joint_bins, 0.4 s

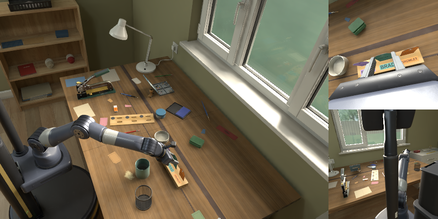R joints 55 61 27 29 64 131, 570 -554 843, 63 -14 -76, -21 -98 0, 47. Torso joints 266. Base. Camera -30 -1145 1929, 49 57 -66, 79 -62 5

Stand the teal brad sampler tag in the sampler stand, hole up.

128 129 130 129 126 127 85 128 128 128 128
